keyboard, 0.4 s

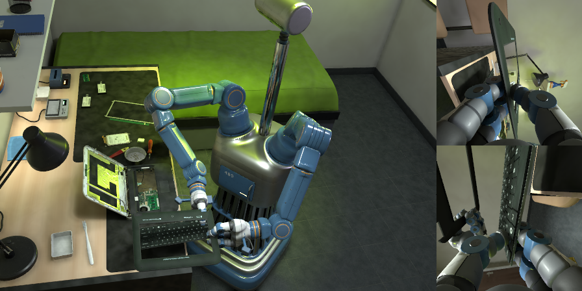R 55 1244 974, 17 18 -97, -3 98 17, 0, tips 0 -11 115, 15 9 120, -16 7 119. L 94 1152 848, -98 11 -15, -11 -99 -2, 0, tips 0 11 116, 15 -10 120, -16 -7 119. Camera 1324, 6 67 74, 100 -9 0

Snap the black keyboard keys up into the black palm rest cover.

R> a9 r19 w45 i6 e9 l2
